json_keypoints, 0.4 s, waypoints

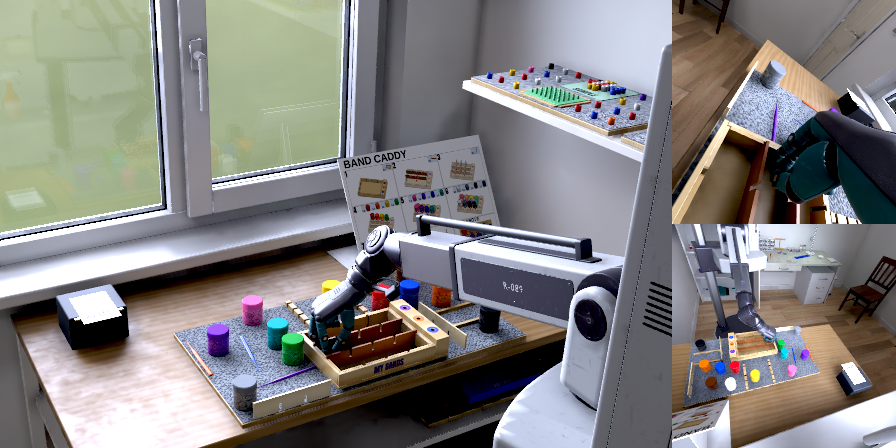R 672 -51 51, 0 1 -100, 50 87 1, 7, tips 15 38 122, 25 60 122, 7 60 124, -8 31 79, -18 32 70. Base. Camera -386 1013 1000, 64 -65 -41, -70 -71 3
{"arm": {"points": [671.8, -51.8, 171.1, 665.1, -62.7, 51.0, 678.5, -39.3, 51.2], "thumb": [15.3, 38.2, 122.4], "index": [24.7, 60.4, 122.5], "middle": [6.6, 59.8, 123.5], "ring": [-8.4, 31.2, 78.7], "little": [-18.2, 32.5, 70.4]}, "base": [0.0, 0.0, 0.000]}

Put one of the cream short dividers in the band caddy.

{"arm": {"points": [669.4, -64.7, 210.4, 658.4, -77.0, 90.4, 679.6, -52.4, 90.3], "thumb": [15.3, 34.2, 122.5], "index": [23.6, 61.9, 122.6], "middle": [6.7, 61.3, 122.6], "ring": [-8.4, 31.1, 78.4], "little": [-18.0, 32.7, 71.0]}, "base": [0.0, 0.1, 0.000]}
